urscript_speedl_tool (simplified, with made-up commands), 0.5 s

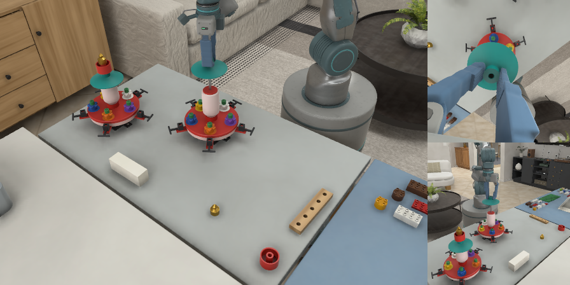R -30 608 1057, 0 100 0, 15 0 99, 28. Base. Camera 1640, -2 67 74, 100 3 0

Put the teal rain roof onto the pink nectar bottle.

speedl(in_tool([0.000, -0.001, 0.023, 0.00, 0.00, 0.00]), a=5)
rq_move(255)
set_base([0.000, 0.000, 0.000])
